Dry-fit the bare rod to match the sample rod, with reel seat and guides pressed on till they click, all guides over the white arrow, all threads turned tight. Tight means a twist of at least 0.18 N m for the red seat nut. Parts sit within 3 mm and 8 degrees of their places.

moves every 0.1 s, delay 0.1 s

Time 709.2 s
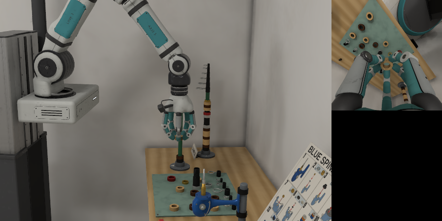C514 R514613625500600500505500600026t500479646i520493646m513517646r487518646l480493646e443478635

R502458532
R501458532
R501458532
R501458533
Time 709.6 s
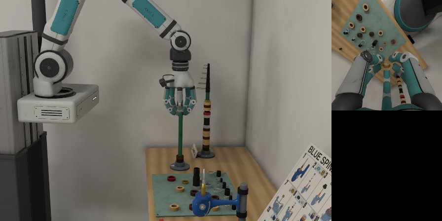C514 R515595640500600500505500600026t500479646i520493646m513517646r487518646l480493646e431473641

R501458533
R501457532
R501458532
R501460533m497495498r502495498
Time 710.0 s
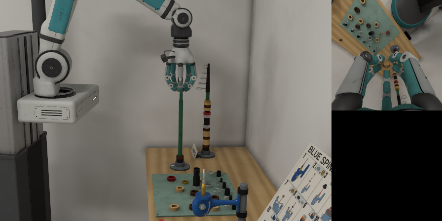C514 R516576655500600500505500600026t500479646i520493646m513517646r487518646l480493646e423471644

R502463536
R502472541
R502483543
R502492536
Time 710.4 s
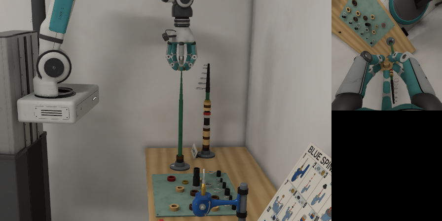C514 R517561672500600500505500600026t500479646i520493646m513517646r487517646l480493646e422471646

R501497526
R500500513
hold
hold
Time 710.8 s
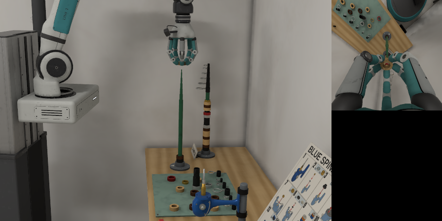C514 R518559685500600500505500600026t500479646i520493646m513517646r487517646l480493646e425472650

hold
hold
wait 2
R498498498
hold
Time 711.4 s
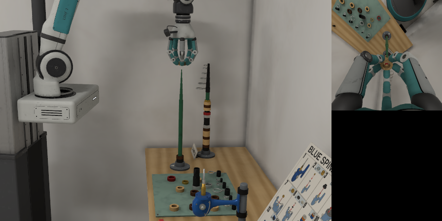C514 R518559685500600500505500600026t500479646i520493646m513517646r487517646l480493646e425472649

hold
hold
R499510499i497501499m498496497r502496498l503501499
R498521499t500502499r502497498
R498529499503500500500i498501499m498497498l502501499
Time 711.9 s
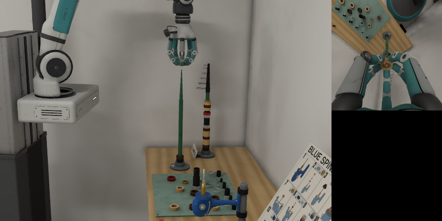C514 R518561685500600500505500600026t500479646i520493646m513517646r487517646l479493646e425472650

R498533498508500500500
R498532496513500499500i498500499m499498499r501498499
R498530496516500499500
R498529496518500499500
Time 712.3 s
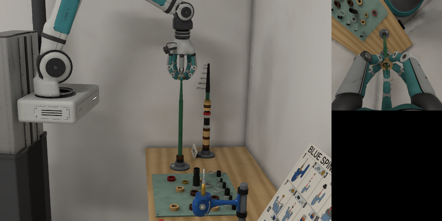C514 R518575685500599512505489599027t500478646i521493646m513517646r487517646l479493646e428472649

R499527496518500499500
R499518495518500499500t500502499
R499508495518500499500
R498502495518500499500
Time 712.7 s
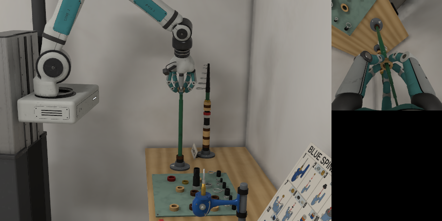C514 R518586684501593538504462593027t500478646i521493646m513517646r487518646l479493646e432473646

R498501495518500499500
R498501496518500499500i498501500l502501500
R498501496518500499500
R498501496518500499500i499501500
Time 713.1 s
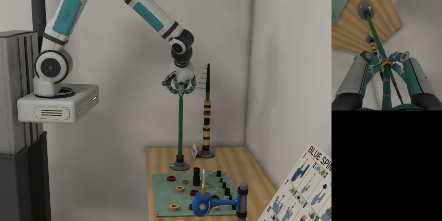C514 R517587683503579561504439579028t500479645i520493646m513518646r487519646l479493646e435475642

R499502496517500499500t500501500r502496498
R499507496514500499500
R498514497511500500500m497496498r503496498
R498520499i498500499m498498499l501500499
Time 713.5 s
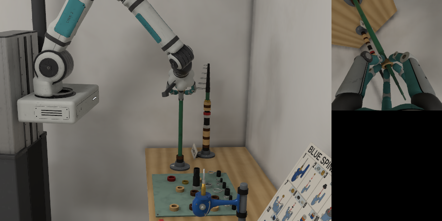C514 R518588682504562579503421562026t500480645i520494646m513517646r487517646l480494646e443478638

R498524500502500500500l501500499
R498525500
R498528499499500500500r501499500
R499534500496499500500
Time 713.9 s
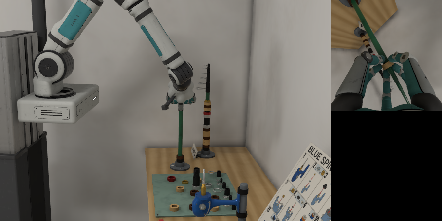C514 R518598682504557582503418557025t500480645i520493646m513516646r487517646l480493646e451483636

R499541500494500500500
R498546500493500500500
R498549500492500500500
R499550500492500500500
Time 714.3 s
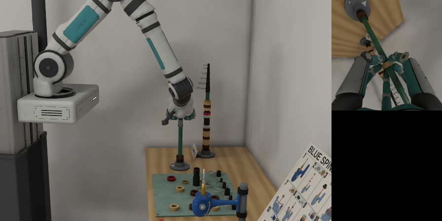C514 R517616682503563578503422563027t500480645i519493646m514517646r486518647l480493646e461491637

R499550500492500500500
R499549500492501500500
R499545500492501500500
R498536500493500500500
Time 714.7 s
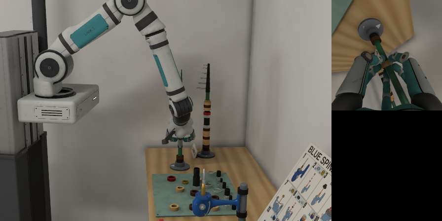C514 R517639683503572570503430572026t500480645i519493646m513517646r487517646l480493646e472502640

R499526499495500500500
R499515499t500497501i502500500m500501500r500501500l498500500
R499507499t500492501i507498501m503506501r497505500l493498501
Rt500489501i510497501m506509501r495508500l490497501
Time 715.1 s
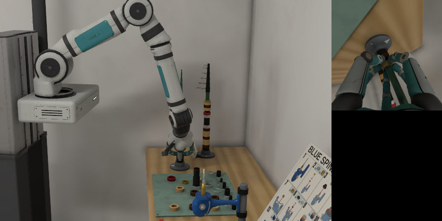C514 R517652683502576565503435576026t500479646i520493646m513517646r487517646l480493646e478510642

Ri509497500r495507500
Ri506499500
R499499500t500498500
hold
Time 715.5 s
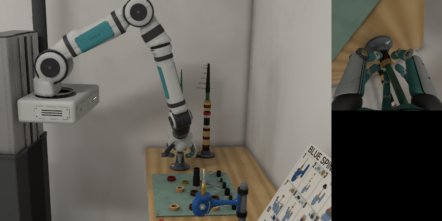C514 R517653682503577564504436576046t500469647i529490646m518525647r482525646l471490647e478510642

hold
R498495489499500500500i499500500
R498490478496500500500t500501500
R500486467493500500500
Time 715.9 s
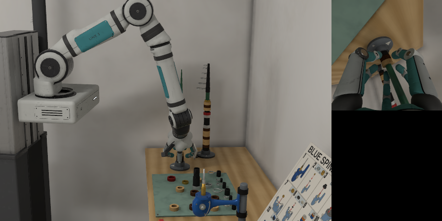C514 R517652679503578563504437577048t500468647i530491646m519526647r481526647l470490647e477509641

R502484459490500500500
R505485456487500501500
R508487456484500501500
R510488457482500501500
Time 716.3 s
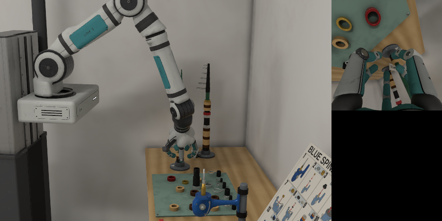C514 R519646661502587549504451587047t500469646i529491646m519526647r481526647l470490647e472502635

R511489457481500501500
R511489457481500501500i501500500
R511489458482500501500
R511489457482500501500
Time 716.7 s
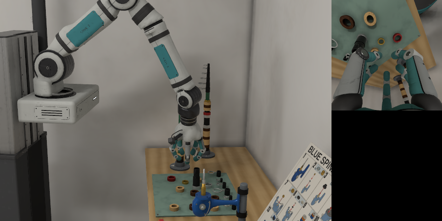C514 R524641642501597524505476597047t500469646i530491646m519526647r481526647l470490647e467496633

R511489456482500500500
R511489454486500500500
R512490451492500500500
R512494450496500500500
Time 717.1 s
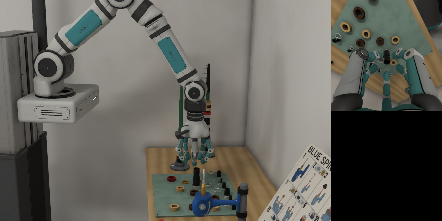C514 R529637622500600503505497600047t500469646i530491646m519526647r481526647l470490647e465495631

R510500452
R507517464
R504532479
R502534491
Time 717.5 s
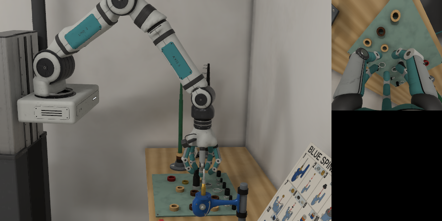C514 R533642603500600501505499600047t500469646i530491646m519526647r481526647l470490647e468500622

R500525497
R498513500
hold
hold
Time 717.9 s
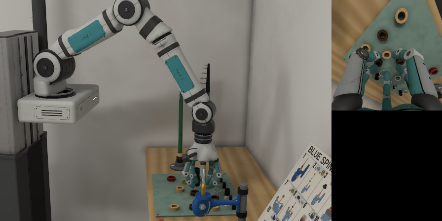C514 R533651602500600500505500600047t500469646i530491646m519526647r481526647l470490647e473508620

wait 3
R500499500
hold
R499499501
hold
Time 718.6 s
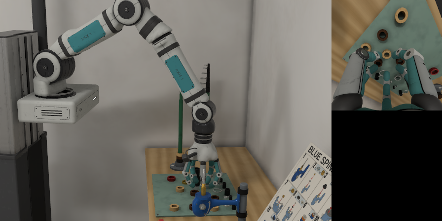C514 R534651602500600500505500600047t500469646i530491646m519526647r481526647l470490647e473508620

hold
hold
R499507499t500503500i497501500m497497500r502497500l504501500
R499515499t500501500i498500500m498497499r502498500l503501499
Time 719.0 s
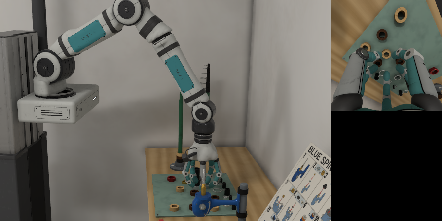C514 R534651602500600500505500600047t500469646i530491646m519526647r481526647l470490647e473507620

R499520499t500504498i494502498m496494497r504495498l507502497
R499522499t500502500i498500500m499498500r501499500l502501500
R499521499t500501500i499500500m499499500r501499500l501501500
R499517499t500502500i497501499m498497499r503497499l504501499
